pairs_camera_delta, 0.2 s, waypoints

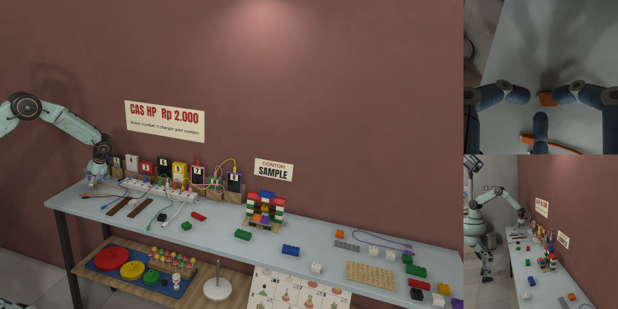R -685 141 1647, -40 75 52, 81 56 -19, 28, tips 0 -22 132, 19 11 133, -19 11 133. Base. Camera 829, 4 -92 -39

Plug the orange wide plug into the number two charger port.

position x=+0 y=+0 z=+0 grip=-3 thumb thumb_x=+0 thumb_y=+4 thumb_z=+4 index index_x=+0 index_y=+0 index_z=+0 middle middle_x=+0 middle_y=+0 middle_z=+0 | base forward=+0 left=+0 turn_left=+0.0
